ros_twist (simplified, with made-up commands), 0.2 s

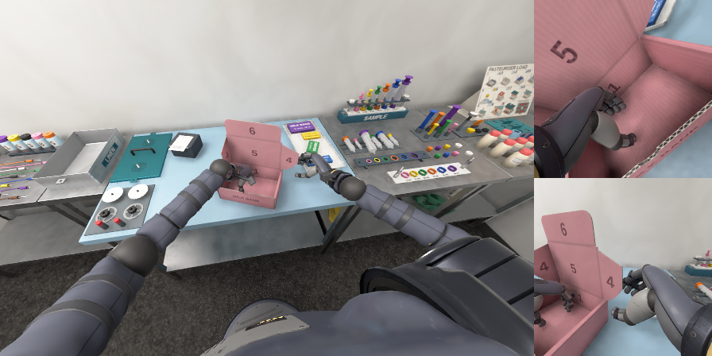R 533 -297 994, 55 50 -67, 84 -35 42, 37, tips 15 21 125, 21 73 125, 4 72 125, -13 73 122, -28 75 110. L 609 -99 878, 1 0 -100, -72 70 -1, 52, tips 15 -13 125, 21 -80 125, 4 -81 125, -12 -81 121, -28 -83 109. Base. Head -19 50. Camera 121 -25 1494, 61 -21 -76, -33 -94 0

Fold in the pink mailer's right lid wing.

right_twist: {linear: {x: -0.062, y: 0.091, z: -0.009}, angular: {x: 0.11, y: -0.09, z: -0.01}}
right_gripper: {position: 0.036}
right_thumb: {thumb_x: 0.000, thumb_y: 0.000, thumb_z: 0.000}
right_index: {index_x: 0.000, index_y: 0.000, index_z: 0.000}
right_middle: {middle_x: 0.000, middle_y: 0.000, middle_z: 0.000}
right_ring: {ring_x: 0.000, ring_y: 0.000, ring_z: 0.000}
right_little: {little_x: 0.000, little_y: 0.000, little_z: 0.000}
left_twist: {linear: {x: 0.000, y: 0.000, z: 0.000}, angular: {x: 0.00, y: 0.00, z: 0.00}}
left_gripper: {position: 0.037}
left_thumb: {thumb_x: -0.001, thumb_y: -0.006, thumb_z: -0.003}
left_index: {index_x: 0.000, index_y: 0.000, index_z: 0.000}
left_middle: {middle_x: 0.000, middle_y: 0.000, middle_z: 0.000}
left_ring: {ring_x: 0.000, ring_y: 0.000, ring_z: 0.000}
left_little: {little_x: 0.000, little_y: 0.000, little_z: 0.000}
cmd_vel: {linear: {x: 0.000, y: 0.000}, angular: {z: 0.00}}
head: {pan: 0.00, tilt: 0.00}
